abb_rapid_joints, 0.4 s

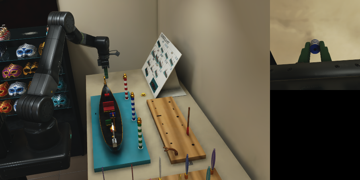R joints -63 54 62 0 63 63, 399 529 58, 0 0 -100, 0 -100 0, 21. Torso joints 477. Base. Camera 353 -1007 805, 13 86 -50, 98 -18 -5
MoveAbsJ [-63.3,54.5,61.8,0.0,63.4,63.4], vmax, fine, tool0;
g_MoveTo 21.3;
Set_torso [476.8];
Set_base [0.0,0.0,0.0];

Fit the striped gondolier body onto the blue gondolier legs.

MoveAbsJ [-56.3,46.7,69.9,-0.1,63.3,56.4], vmax, fine, tool0;
g_MoveTo 0.0;
